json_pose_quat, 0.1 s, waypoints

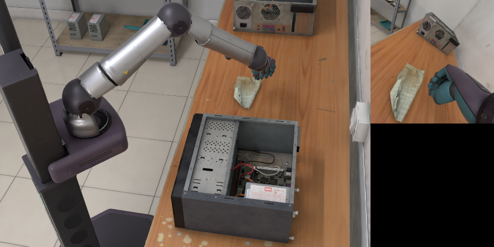R 730 3 99, 8 8 -99, 79 60 11, 0, tips 16 46 119, 20 54 123, 4 55 122, -12 62 121, -28 64 109. Camera -205 -1105 1252, 35 63 -69, 84 -53 -7
{"arm": {"position": [0.730, 0.003, 0.099], "rotation": [0.016, 0.445, 0.894, 0.053], "gripper": 0.000, "thumb": [0.016, 0.046, 0.119], "index": [0.020, 0.054, 0.123], "middle": [0.004, 0.055, 0.122], "ring": [-0.012, 0.062, 0.121], "little": [-0.028, 0.064, 0.109]}}

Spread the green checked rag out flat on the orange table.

{"arm": {"position": [0.723, 0.011, 0.086], "rotation": [0.002, 0.557, 0.830, 0.032], "gripper": 0.014, "thumb": [0.015, 0.032, 0.124], "index": [0.022, 0.062, 0.126], "middle": [0.004, 0.061, 0.125], "ring": [-0.012, 0.063, 0.121]}}
